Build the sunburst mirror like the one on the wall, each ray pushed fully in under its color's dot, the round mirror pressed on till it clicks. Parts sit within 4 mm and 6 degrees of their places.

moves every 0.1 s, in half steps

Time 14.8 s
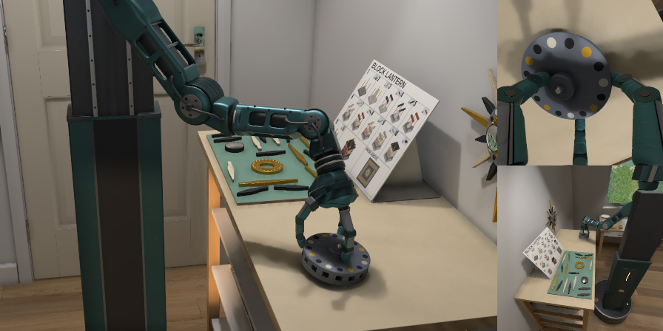C523 R544671566502600498455503589091t500439655i544525656m457525656e473609603

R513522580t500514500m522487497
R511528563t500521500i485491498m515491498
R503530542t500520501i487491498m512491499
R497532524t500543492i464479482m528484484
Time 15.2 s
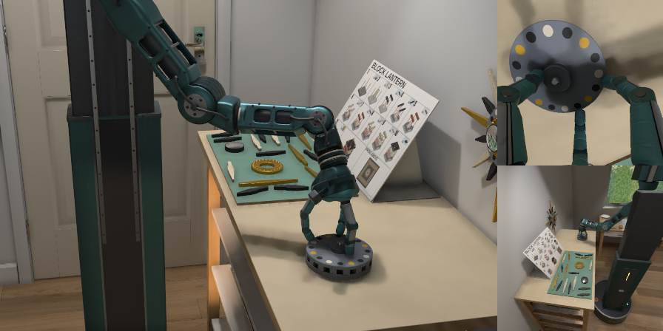C523 R546673574502600497456503590082t500434655i540523655m469518654e474610609

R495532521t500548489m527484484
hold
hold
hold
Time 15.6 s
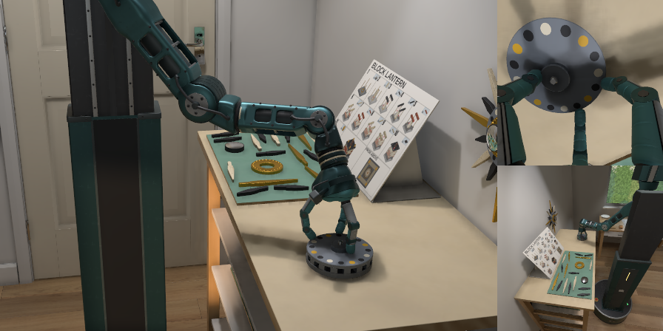C523 R546673576501600497456503590079t500433652i537522653m471517651e475609609

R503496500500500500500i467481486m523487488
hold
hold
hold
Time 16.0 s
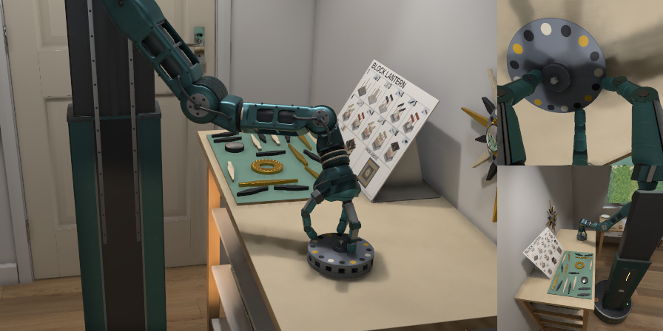C523 R547673576501600498456502590079t500434652i538522653m471517651e475609609

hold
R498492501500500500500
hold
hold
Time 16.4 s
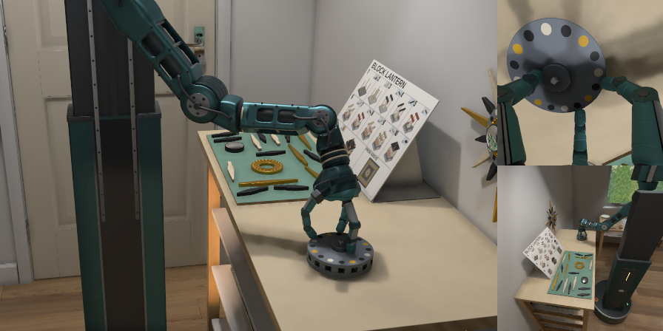C523 R547673576500600499456501590079t500434652i538522653m471517651e475609609

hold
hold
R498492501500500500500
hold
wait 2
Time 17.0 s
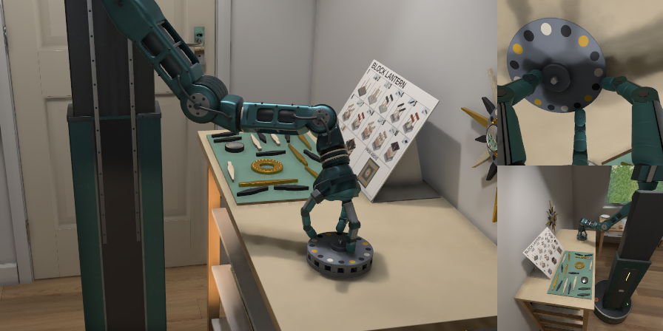C523 R547673576500600499456501590079t500434652i538522653m471517651e475609609

R500500500t500532498i477487492m516491493
Rt500508501i494497499m504498499
Rt500499500i501500500m499500500
Rt500498500i501501500m499501500
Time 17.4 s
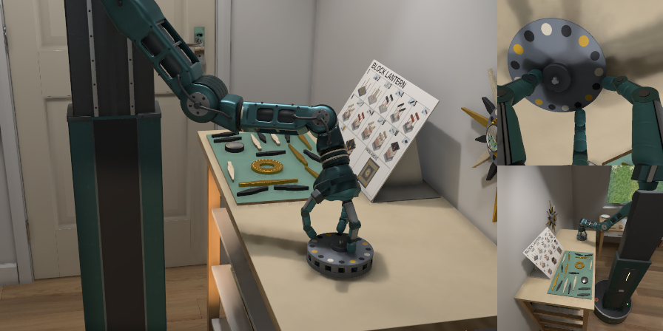C523 R547673576500600499456501590081t500433652i539522653m471517651e475609609

R497500500t500498500i502501500m498501500
Rt500497500i502501500m497502500
Rt500495500i508505500m491505501
Rt500493500i515509500m481511501
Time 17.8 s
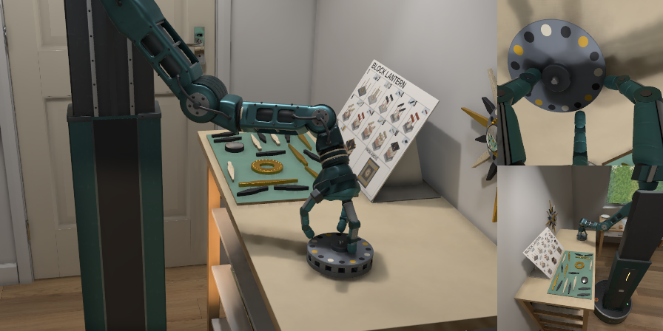C523 R547673576500600499456502590091t500428652i544525653m465520652e475609609

Rt500489500i518511499m473515501
Rt500489500i518511499m474515500
Rt500493501i517510499m477513499
Rt500495500i515509499m483510499
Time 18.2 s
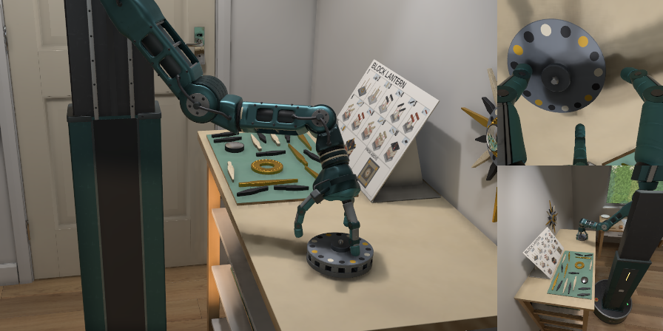C523 R547673576500600499456502590140t500416652i566538653m435538653e475609609

Ri510506500
Rt500499500m495503500
Rt500501500
hold
R498500501
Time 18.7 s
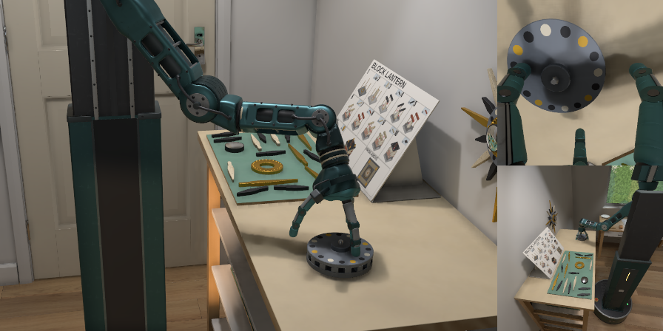C523 R547673576500600499456502590148t500416652i573542653m427542652e475609609

R495502503503498500500
R492498506
R494478509
R500458524498498501500t500505501i496498500m503498500
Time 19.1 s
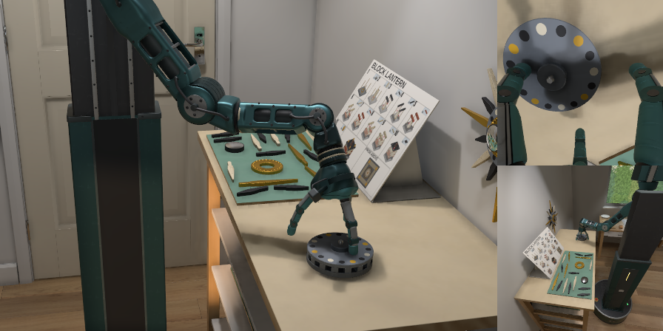C523 R545671577500600500455500589148t500416652i573542653m427542652e473610610

R507450559498492504500t500511500i491495500m508495500
R508456593499486506500t500512500i490494500m510494500
R505466617501482504500t500510500i491495500m510494500
R503476628503480505500t500507500i491495500m509495500
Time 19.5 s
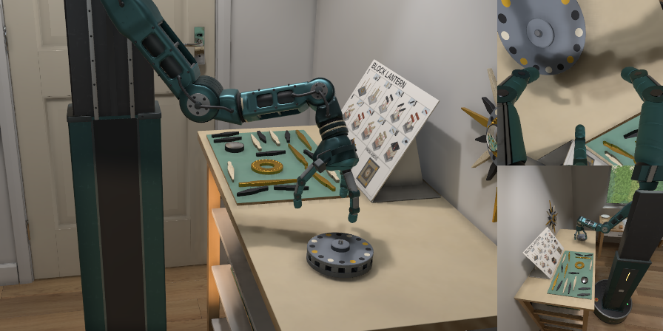C523 R547662595498600499447500585128t500428653i563536653m438536653e473611617

R501482632505476504500t500505500i491495500m510494500
R501482632507474503500t500505500i491495500m510494500
R499484629505474504500t500506500i491495500m510494500
R497482630504472502500t500507500i491495500m510494500
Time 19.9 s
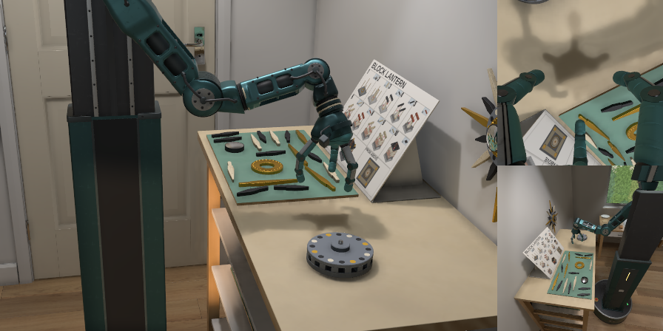C523 R547658624495600501432496573106t500435653i552530653m449529653e473611628

R495482634503468500500t500508500i491495500m510494500
R492484633503468500500t500508500i491495500m510494500
R491484632503468500500t500508500i490494500m510494500
R490482630503468500500t500508500i490494500m510494500
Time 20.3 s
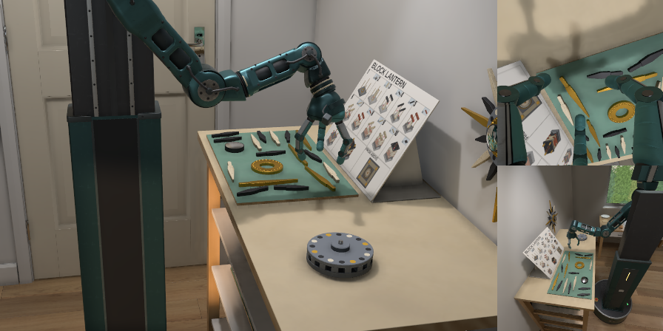C523 R546654652495600501417495555083t500445653i542524653m461523653e473609640

R487480630502466499500t500508500i489494500m511494500
R486480628503464498500t500511500i489494500m511494500
R483480630503464498500t500512500i488493500m511494500
R481478629503466498500t500512500i488493500m510494500
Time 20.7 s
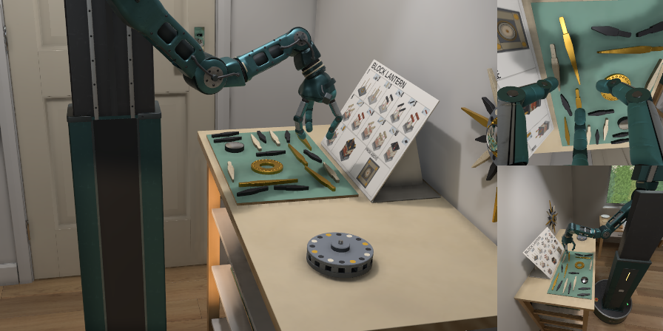C523 R543650681496600501405496531055t500457653i529517653m473516653e473605653

R479478618504468495500t500512500i494497500m505497500
R481480604504472495500t500513499i494497499m504498499
R486486574505480497500t500513499
R493490545503488498500t500504499i491495497m508495497
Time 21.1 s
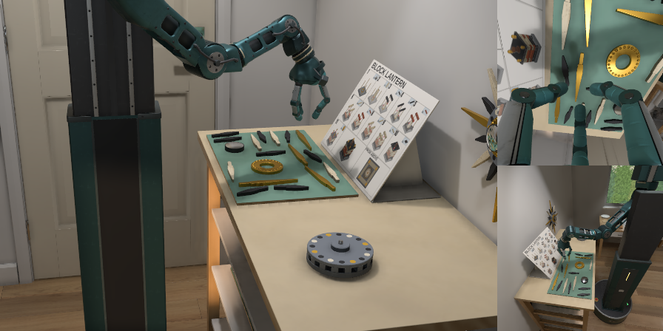C523 R539646703498600502401498511034t500473652i521512653m479512652e472600663

R497496520t500499500i499500500m501500500
R501498504502498499500t500502501
R499500498t500510497i491495496m508495496
Rt500500501i501501500m499501500
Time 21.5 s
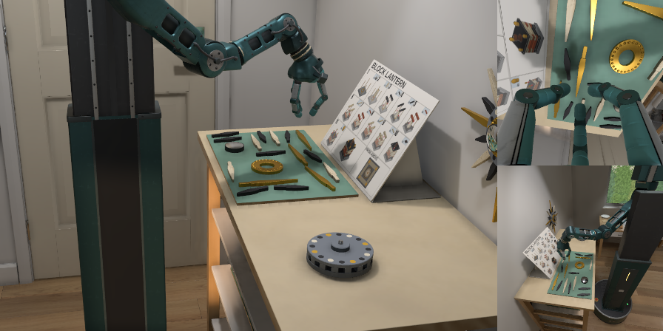C523 R539646706499600503400499508027t500477652i518510652m482510651e472599664

Rt500500501m498501501
Rt500498502 B498500500
Rt500501500 B490500500
B477500499
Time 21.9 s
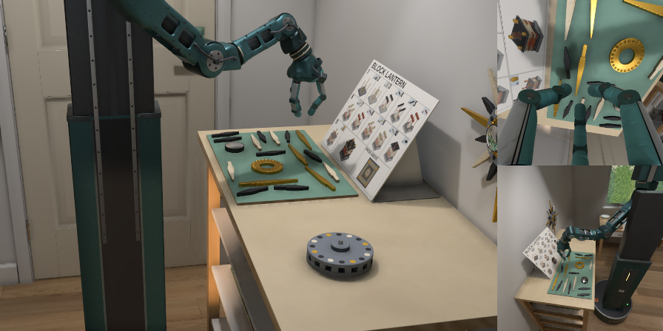C523 R538646707499600503400499508029t500477653i519511652m481511652e472599666

B463500494
B451501489
B443502488
B440502490
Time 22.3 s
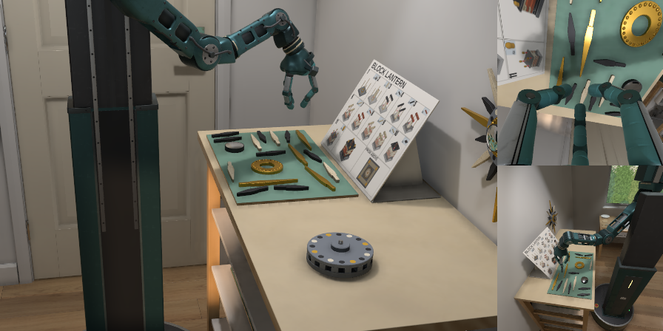C523 R534646727499600503400499508029t500477652i520511652m480511652e467599684

B440502493
B444502495
B453502495
B464502497
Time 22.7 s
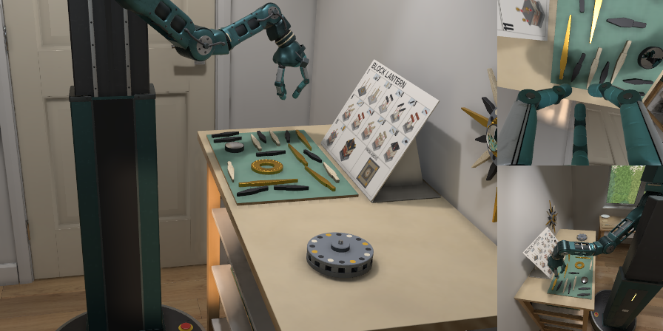C523 R530646749499600503400499509029t500477652i520511652m480511652e463599707

B477502499
hold
hold
hold
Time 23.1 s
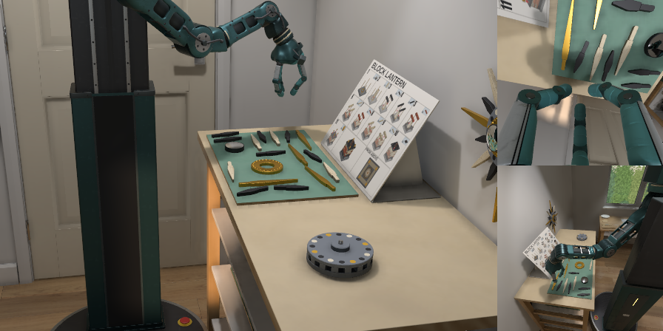C523 R529646754499600503400499510029t500477652i520511652m480511652e462599713

hold
hold
hold
hold
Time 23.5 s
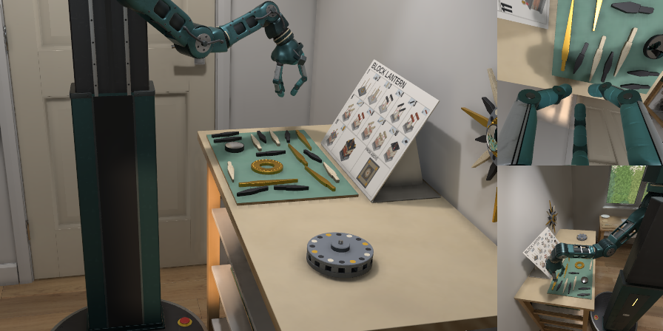C523 R529646754499600503400499510029t500477652i520511652m480511652e462599713

hold
hold
R500500497 B500500500
R498510501e500512500
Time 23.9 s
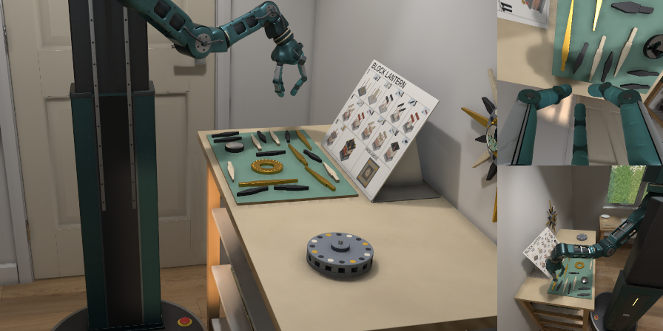C523 R529646754499600503400499509029t500477652i520511652m480511652e462599713

R500528503e500528500
R498544501e500540500
R500550500e499542498
R502550499e499542498
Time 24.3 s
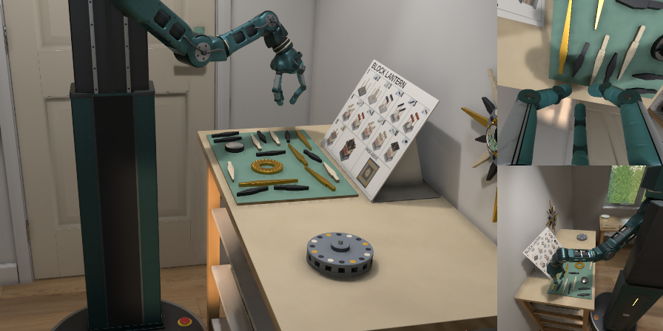C523 R529654754499600503400499509029t500477652i520511652m480511652e462607713

R500542500e500542500
R500538500e500542500
R500530500e501540502
R500514500e501526502
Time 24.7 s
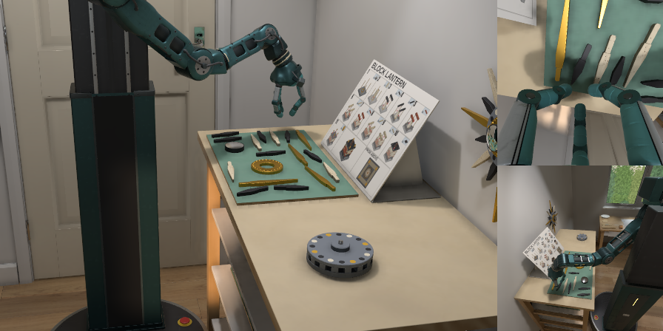C523 R529663754499600503400499509029t500477652i520511652m480511652e462616713

hold
hold
hold
hold
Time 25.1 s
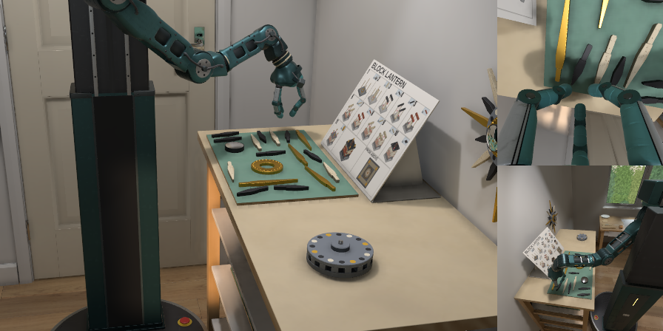C523 R529663754499600503400499509029t500477652i520511652m480511652e462617713

R500520497
R504540495497500500500
R505560494496500498500
R507568495496500498500
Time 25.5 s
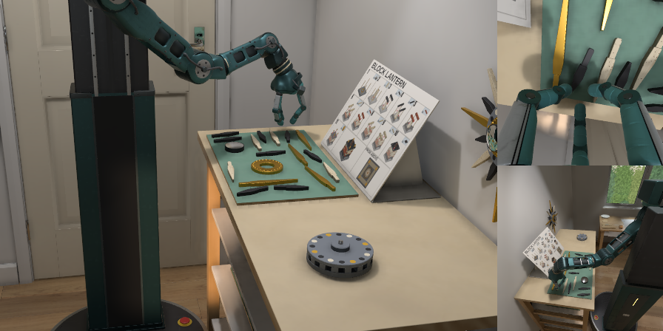C523 R530671753500600501400499509029t500477652i520511652m480511652e462617713

R503556498
R502534499
R500516500
hold
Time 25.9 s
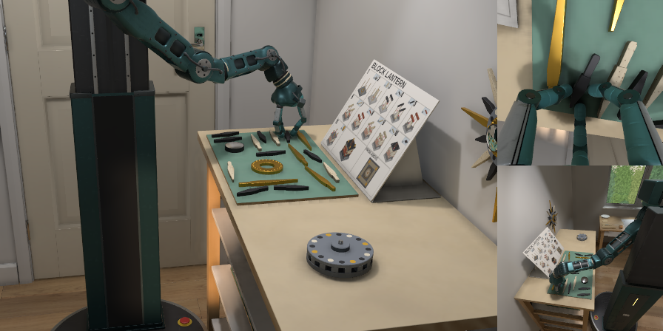C523 R531679753500600500400500510028t500478652i520511652m481511652e462617713

hold
Rt500502500i499499500m502499500
Rt500504500i497498500m504498500
hold
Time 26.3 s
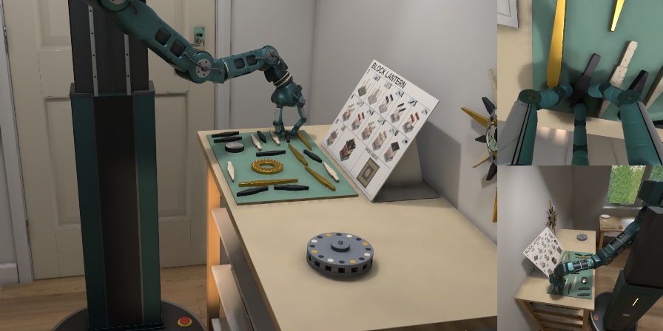C523 R531679753500600501400500510026t500479652i519511652m482510652e462617713

Rt500504500i497498500m503498500
Rt500502500i497498500m504498500
Rt500499500i501501500
Rt500502499i498499499m502499499
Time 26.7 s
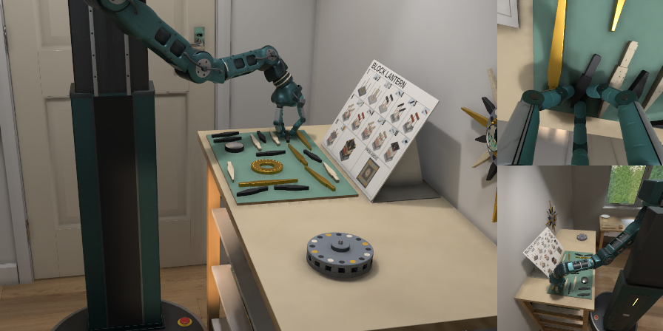C523 R531679753500600501400500510020t500481652i517510652m485508652e462617713

Rt500503499i497498499
hold
hold
R496492498i498498499
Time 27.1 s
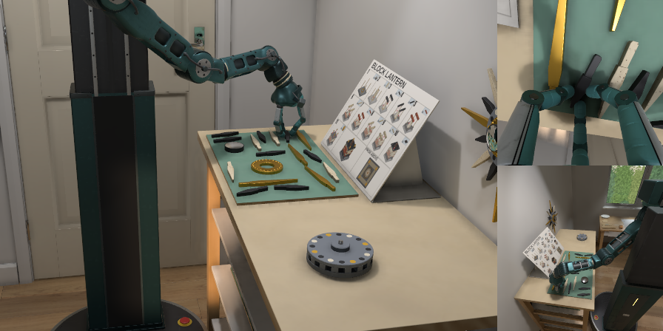C523 R531679753500600500400500510020t500481652i516509652m486508652e462617713

R498476494
R501464477
R502462452501500502500
R503468419501502504500
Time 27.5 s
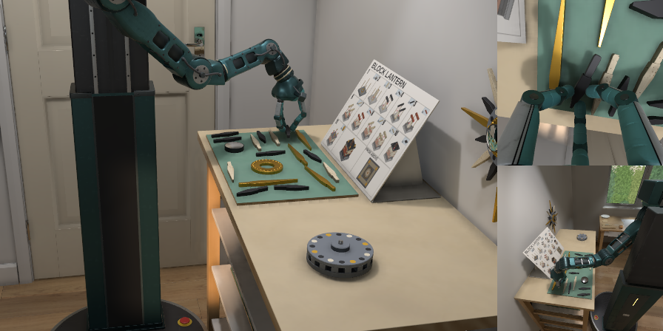C523 R531671746500600501400500510020t500481652i516509652m486508652e461620709

R505474393498504504500
R504480382498504504500
R503482380500506503500
R500484380498506501500i499498499
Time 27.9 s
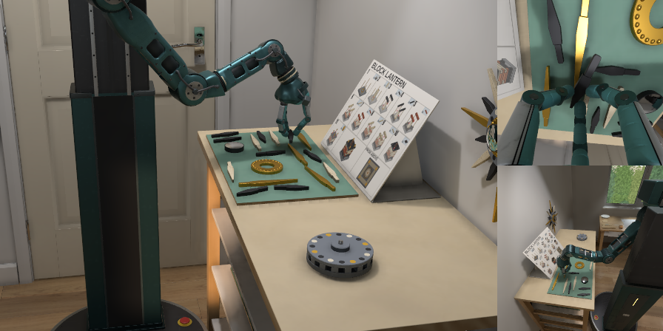C523 R531667721498600501401498514020t500481652i516509652m486508652e459628696

R497484382497506500500i499498499
R497486389499506498500i499498499m500499500
R497488404499506498500i498497499m500499500
R499490430499506498500i498497499m500499500
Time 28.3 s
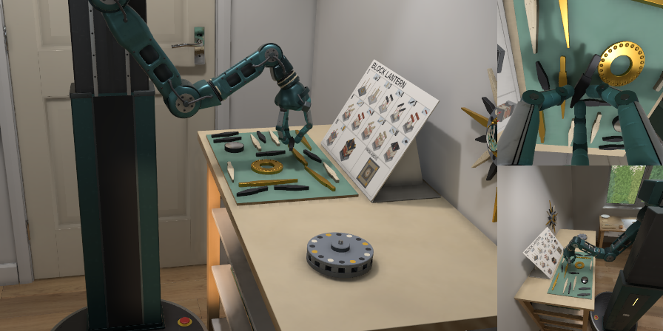C523 R530664698499600500402499518020t500481652i516509652m486508652e456633685

R499494457i499497499m500499500
R499498481i499497499m500499500
R498500494i499497499m500499500
R500498500499500498500i499497499m500499500
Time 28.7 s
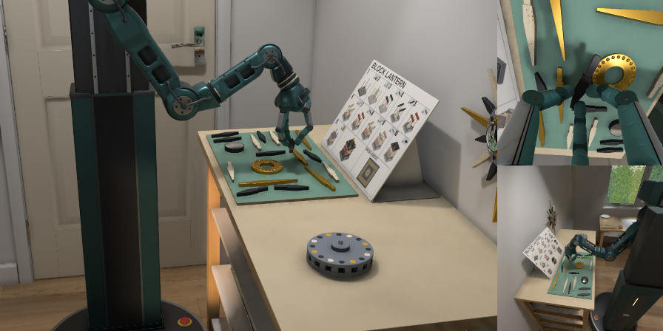C523 R530663694499600500402499519020t500481652i516509652m485508652e455633683

Ri499497500m500499500
Ri499497500m500499500
Ri499497499m500499500 B505500500
Ri499497499m500499500 B514500501
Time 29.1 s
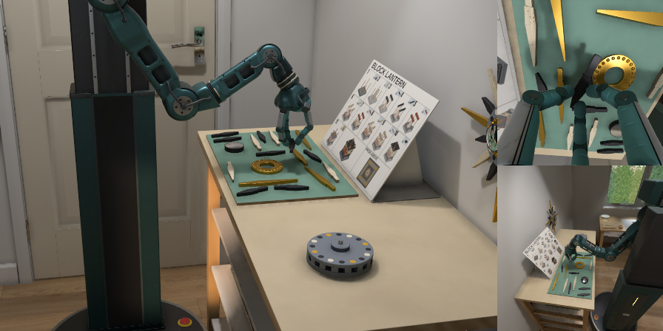C523 R530663693500600499402500519020t500481652i516509652m485508652e455633682

Ri499497499m500499500 B525500501
Ri499497499m500499500 B534500500
R501502492i499497499m500499500 B542500500
Ri499497499m500499500 B550500500
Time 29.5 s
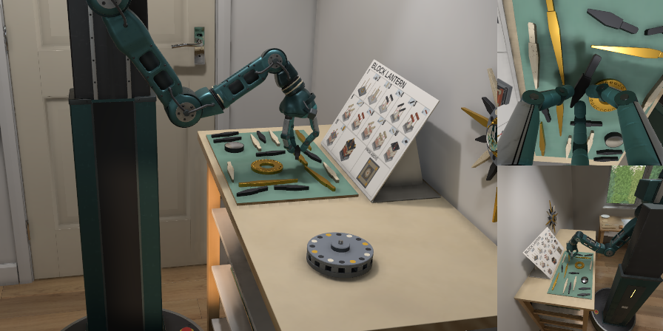C523 R534663678500600499402500518020t500481652i516509652m485508652e458633669

Ri499497499m500499500 B557500501
Ri499497499m500499500 B562500502
Ri499497499m500499499 B565500503
Ri499497499m500499499 B568500503
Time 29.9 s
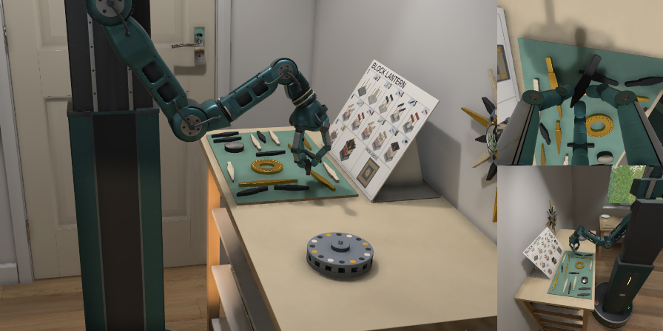C523 R539663652500600499402500518020t500481652i516509652m485508652e463634644

Ri499497499m500499500 B569500503
Ri499497499m500499500 B568500504
Ri499497499m500499500 B565500504
Ri499498499m500498500 B561500503
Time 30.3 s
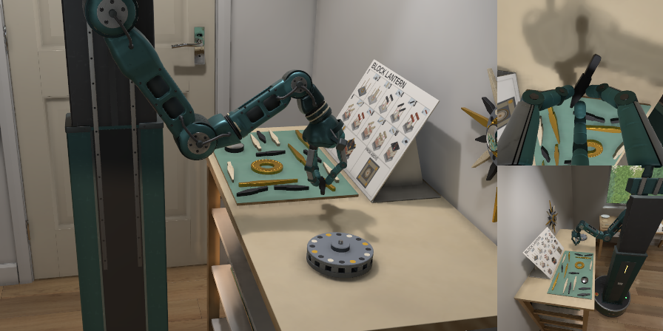C523 R545663625500600500401500517020t500481652i516509652m485508652e469634615

Ri499498499m500498500 B556500503
Ri499498499m500499500 B549500503
Ri499497499m499499500 B542500502
Ri499497499m499499499 B534500502
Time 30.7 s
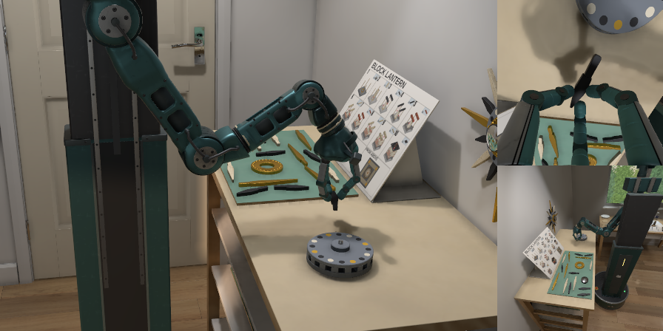C523 R550664605500600500401500516020t500481652i516509652m485508652e474634594

Ri499497499m499498499 B524500501
Ri499498499m500498499 B514500501
Ri499498499m500498500
Ri499498499m500499500
